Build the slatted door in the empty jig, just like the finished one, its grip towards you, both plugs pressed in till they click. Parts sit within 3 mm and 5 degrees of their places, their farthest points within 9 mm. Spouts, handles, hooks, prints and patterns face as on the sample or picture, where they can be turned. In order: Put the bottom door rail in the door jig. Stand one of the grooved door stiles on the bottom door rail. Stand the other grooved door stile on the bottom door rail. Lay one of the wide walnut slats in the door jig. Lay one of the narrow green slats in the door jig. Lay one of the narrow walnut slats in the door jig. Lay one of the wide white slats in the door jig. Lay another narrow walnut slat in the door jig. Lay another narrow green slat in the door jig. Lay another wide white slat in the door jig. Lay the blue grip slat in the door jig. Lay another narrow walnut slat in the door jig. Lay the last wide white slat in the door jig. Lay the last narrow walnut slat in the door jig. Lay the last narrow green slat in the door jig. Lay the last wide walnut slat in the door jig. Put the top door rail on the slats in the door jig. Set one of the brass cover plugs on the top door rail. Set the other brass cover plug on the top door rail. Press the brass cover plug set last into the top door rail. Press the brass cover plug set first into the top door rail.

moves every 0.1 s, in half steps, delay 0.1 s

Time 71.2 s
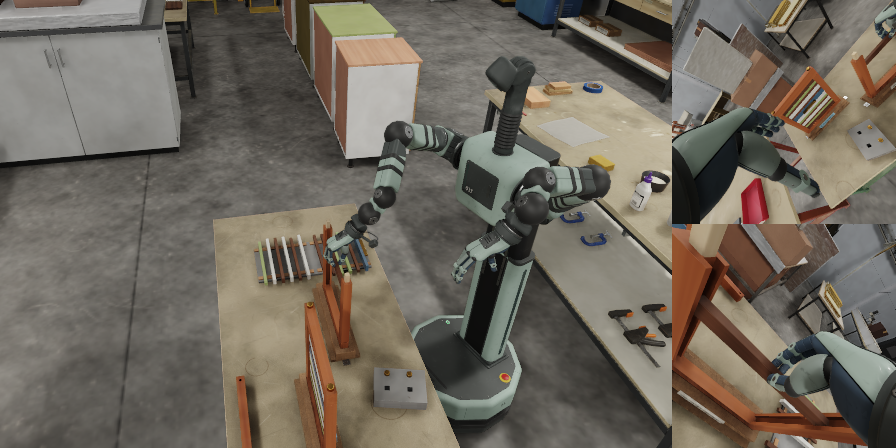C537 R507784575496600500402496479007t512529604i519549605m505549605r491536547e554696633 L586707486500600500598500521081t513510603i518411604m503411605r489410602e662673532

R500580504
R502578504
R502580504
R502580502
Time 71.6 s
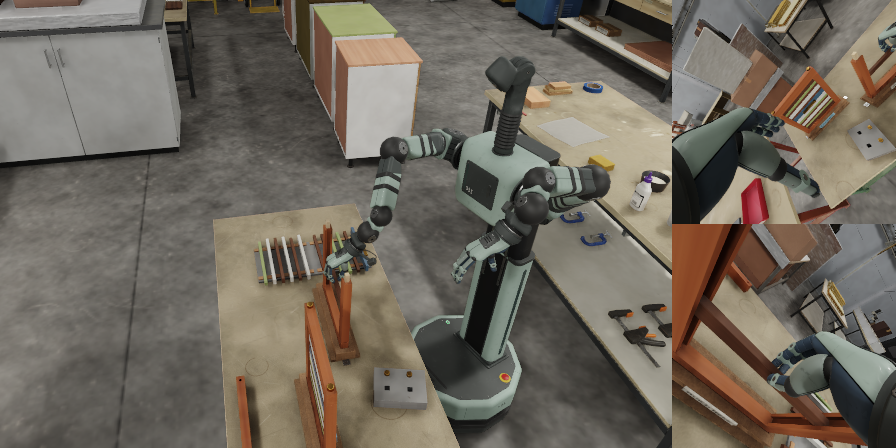C537 R507802575496600500402496479007t512529604i519549605m505549605r491536547e551709629 L586707486500600500598500521081t513510603i518411604m503411605r489410602e662673532

R500578504
R500576504498502500500
R500572504
R500558504
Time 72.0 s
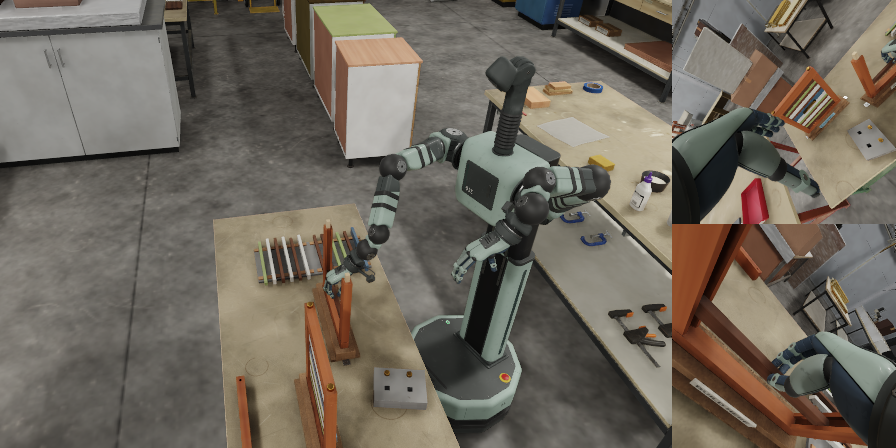C537 R507820574497600499402497479007t512529604i519549605m505549605r491536547e551723626 L586707486500600500598500521081t513510603i518411604m503411605r489410602e662673532

R502538502
R502520504
hold
hold
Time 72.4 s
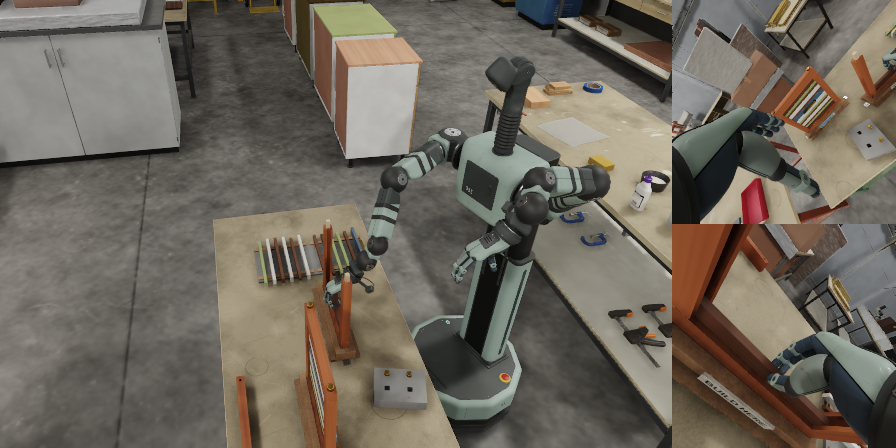C537 R507829574497600499402497480007t512529604i519549605m505549605r491536547e553732624 L586707486500600500598500521081t513510603i518411604m503411605r489410602e662673532

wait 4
Rt501506498i500497499m500498499
R502496502t500501500i500499500m500499500
R502494502t500499500i500501500m500501500
R502490504
R503476506t500499500i500501500m500501500
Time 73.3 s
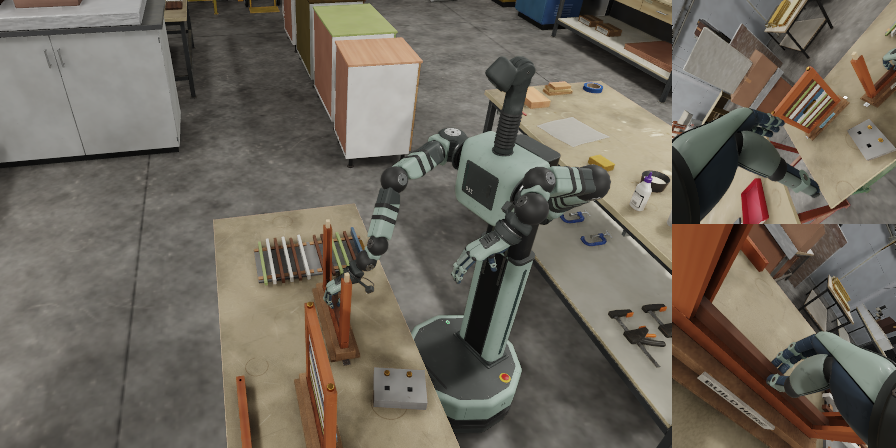C537 R507829574497600499402496480009t512528605i520550606m505550605r491536547e553732624 L586707486500600500598500521081t513510603i518411604m503411605r489410602e662673532

R503464510t500499500i500501500m500501500
R512472531500500502500t500497500i500504500m500502500r500499502
R521488554i500503500m500502500r500499504
R527502575499500504500r500500505
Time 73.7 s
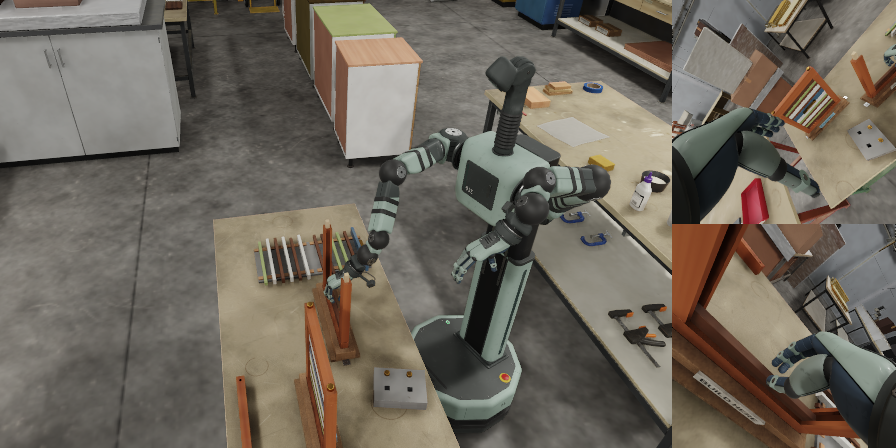C537 R508824576496600499402496480012t512527605i520551606m505552605r491536547e551725626 L586707486500600500598500521081t513510603i518411604m503411605r489410602e662673532

R531510591m500501500r500499505
R530514597500500504500r500499504
R524514600500500504500r500499503
R517514601500498502500
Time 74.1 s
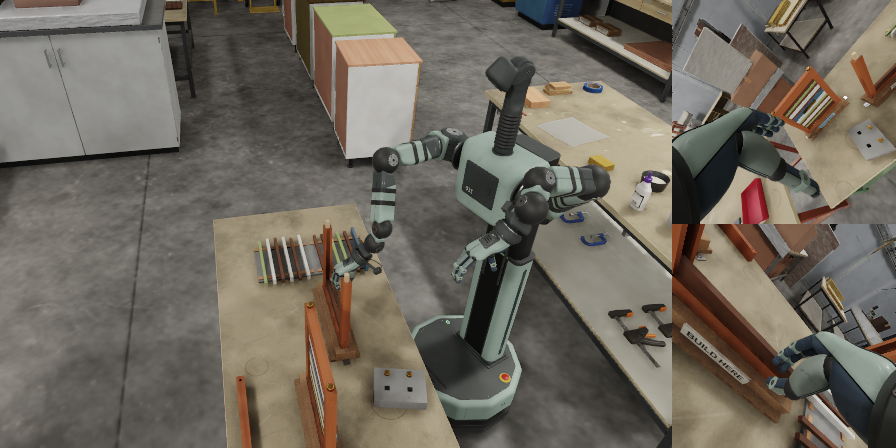C537 R514826596493600499402493480016t512525604i520553606m505553605r492534553e545719635 L586707486500600500598500521081t513510603i518411604m503411605r489410602e662673532

R508512600500496502500r500500501
R503512602500494502500r500500501
R501512603500494500500e476494565
R500510601
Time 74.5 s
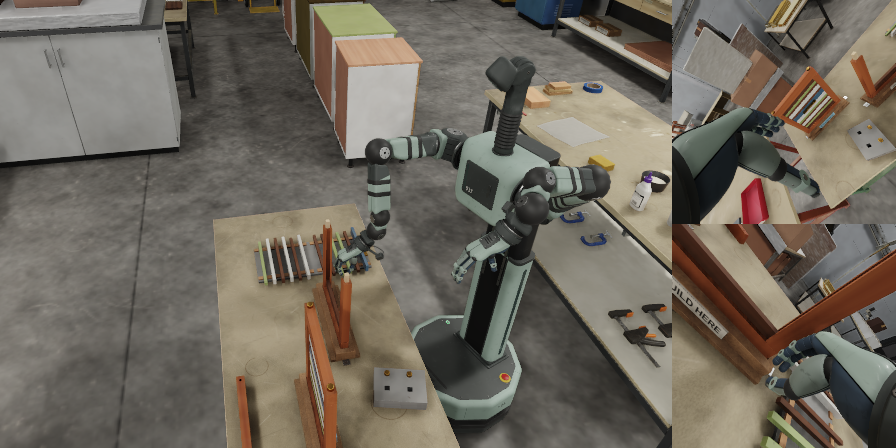C537 R516828618491600498403491477016t512525604i520553606m505553605r492534555e540717646 L586707486500600500598500521081t513510603i518411604m503411605r489410602e662673532

R501510605500498500500
R501510605
R505510602
R506508600
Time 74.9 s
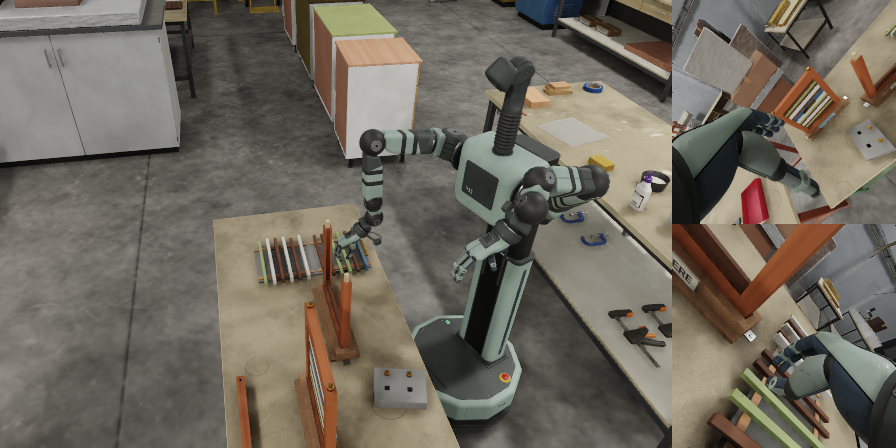C537 R515831641492600498403491475016t512525604i520553606m505553605r492534556e536715659 L586707486500600500598500521081t513510603i518411604m503411605r489410602e662673532

R506510596500502500500
R506520584
R504530566
R503536540
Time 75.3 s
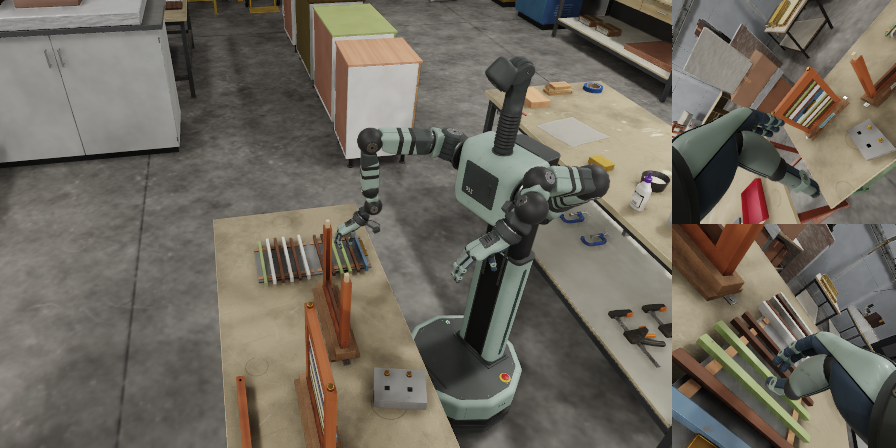C537 R516833661492600499403492477016t512525604i520553606m505553605r492534556e534719665 L586707486500600500598500521081t513510603i518411604m503411605r489410602e662673532

R504534516
R502520504
hold
R502498500500502500500
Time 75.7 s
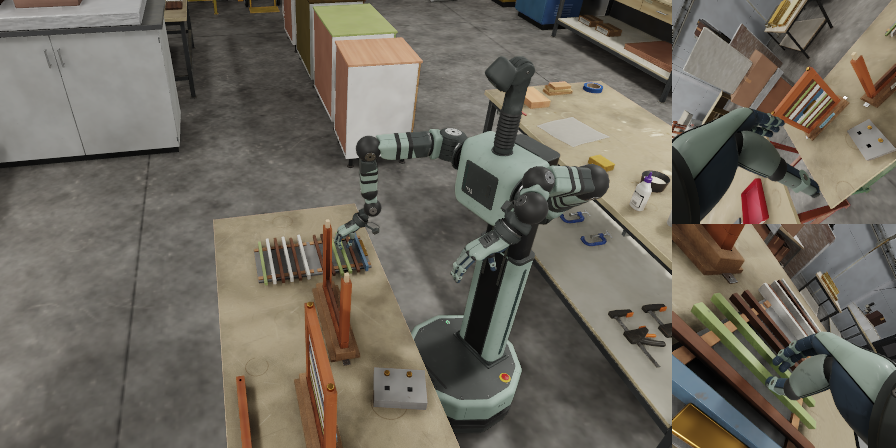C537 R516840667492600499403492477016t512525604i520553606m505553605r492534556e534727667 L586707486500600500598500521081t513510603i518411604m503411605r489410602e662673532

hold
hold
hold
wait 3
R502500498
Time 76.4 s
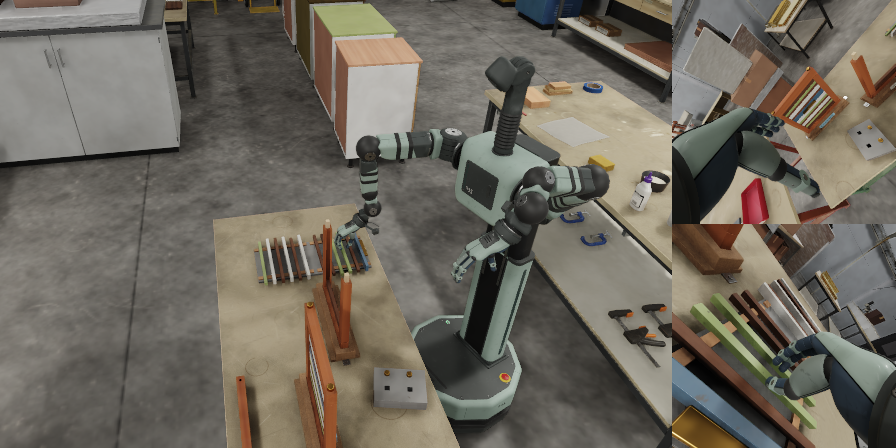C537 R516840667492600499403492478016t512525604i520553606m505553605r492534556e534726667 L586707486500600500598500521081t513510603i518411604m503411605r489410602e662673532

hold
hold
hold
R502508502
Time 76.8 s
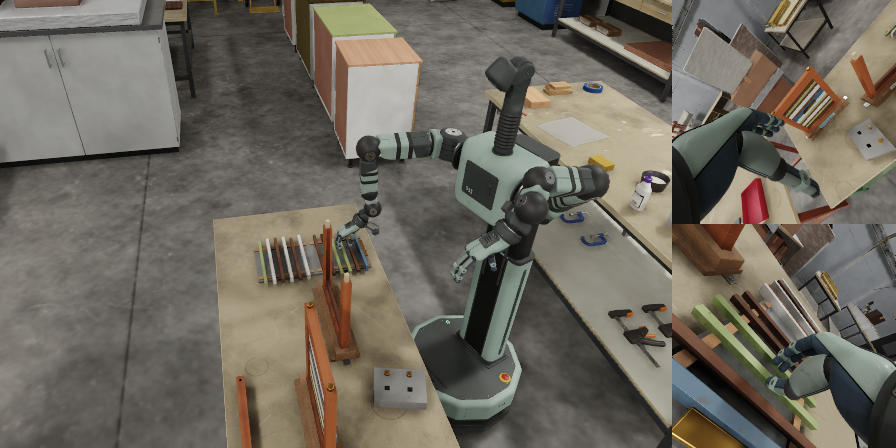C537 R516840666492600499403492478016t512525604i520553606m505553605r492534556e534726667 L586707486500600500598500521081t513510603i518411604m503411605r489410602e662673532

R500518502
R500522502
R502522502
R500512502
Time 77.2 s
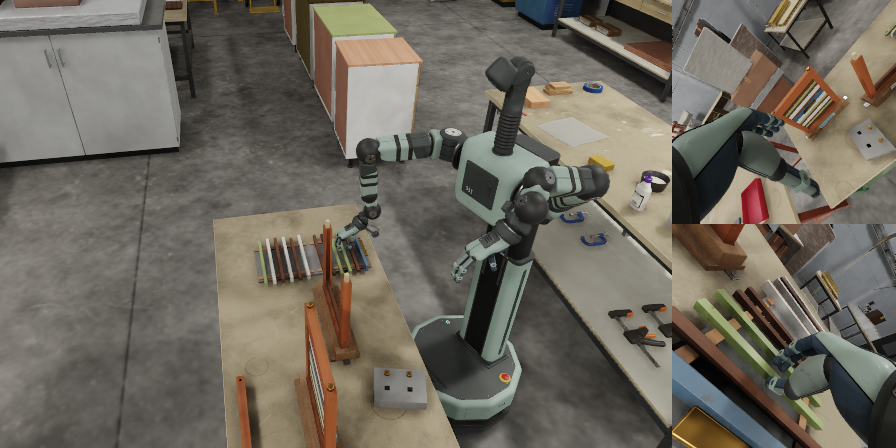C537 R516844666492600499403492477016t512525604i520553606m505553605r492534556e534730667 L586707486500600500598500521081t513510603i518411604m503411605r489410602e662673532

hold
hold
Rt500502500i500497500m500498500
Rt500505500i500494500m500495500
Ri500494500m500495500
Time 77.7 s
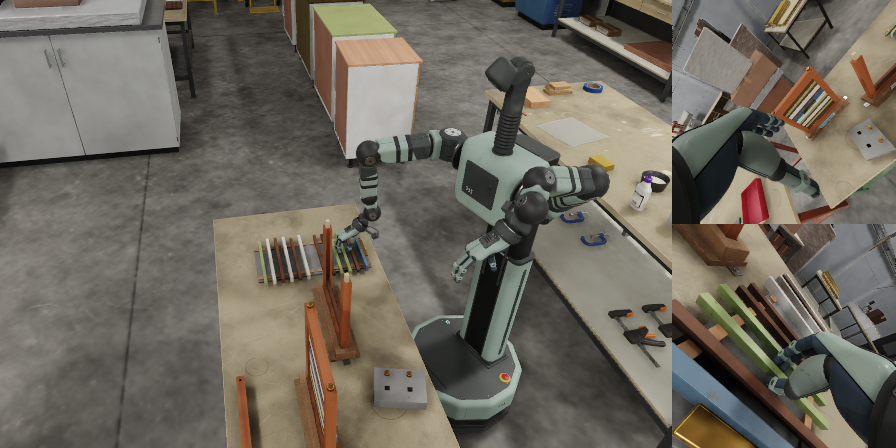C537 R516845666492600499403492477015t512525604i520553606m505553605r492534556e534731667 L586707486500600500598500521081t513510603i518411604m503411605r489410602e662673532

Rt500505500i500493500m500495500
Rt500502499i500497499m500499499
Rt501507498i499496498m500497498r500500499
Rt502512496i498494497m500496497r500500497
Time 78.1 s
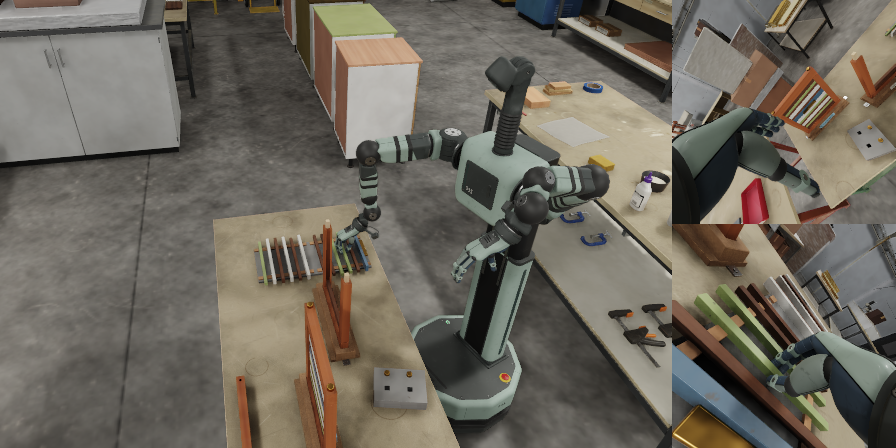C537 R516845666492600499403492477009t512527605i520548607m505549606r492534556e534731667 L586707486500600500598500521081t513510603i518411604m503411605r489410602e662673532

Rt502514495i498493497m500495497
Rm499495498
Ri499492497r500500498
Rr500500498
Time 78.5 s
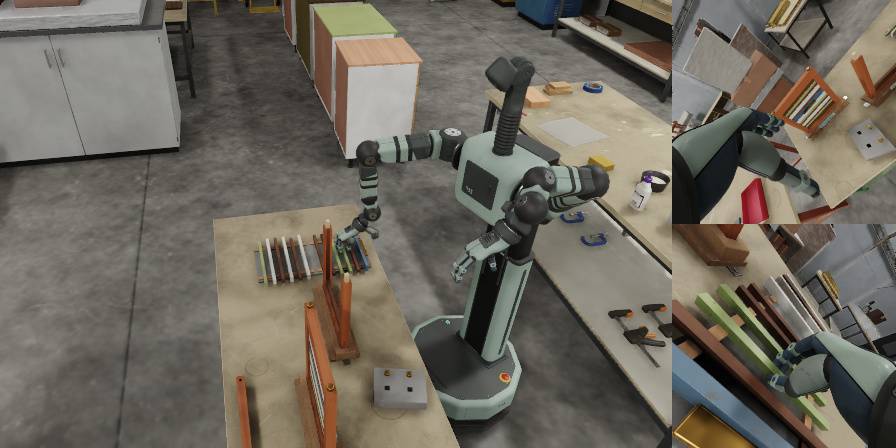C537 R516845666492600499403492477007t513529604i520548606m506549605r492534553e534731667 L586707486500600500598500521081t513510603i518411604m503411605r489410602e662673532

Rm500494498r500500498
hold
R502496500t501513496r500500498
R502478500
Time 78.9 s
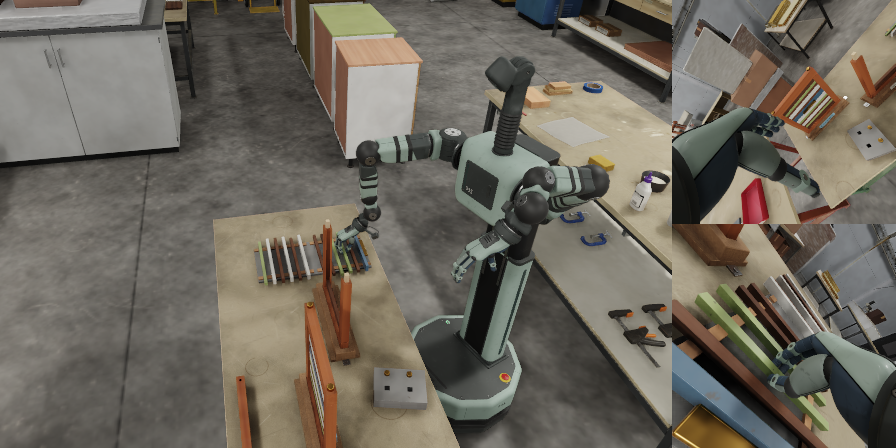C537 R516845666492600499403492477007t513529604i520548606m505549605r492534551e534731667 L586707486500600500598500521081t513510603i518411604m503411605r489410602e662673532

R502456500
R505440493500502496500r500501498
R508436485501506492500
R508456471502510484500
